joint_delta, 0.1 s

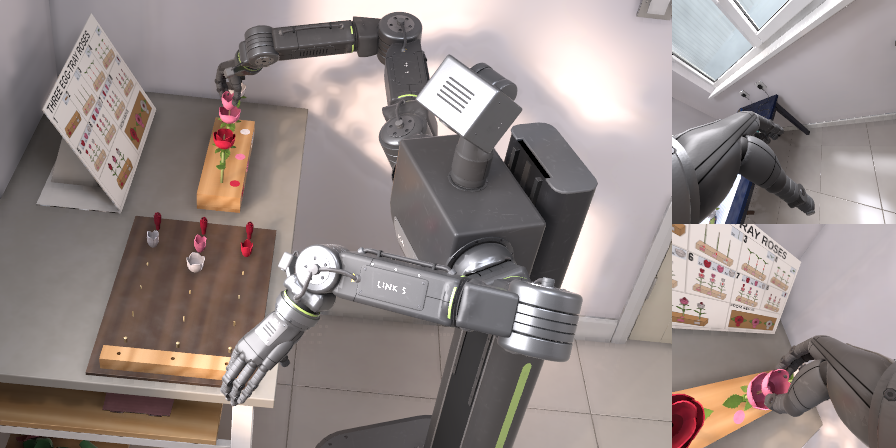R joints 62 113 -68 105 64 -69 71, 326 -648 217, 0 0 -100, 37 -93 0, 29, tips 14 17 105, 20 58 105, 5 59 105, -8 36 48, -18 34 44. L joints -18 131 32 118 93 -65 74, 484 272 353, 0 0 -100, -94 -34 0, 81, tips 13 10 103, 18 -89 104, 3 -90 105, -11 -90 102, -24 -88 86. Torso joints 689. Base. Camera 726 1116 1402, -28 -71 -65, -95 29 10

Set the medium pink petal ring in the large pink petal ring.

R497498488500493513509485t499508499i499497500m500496499r500500500l500500500 B500500500
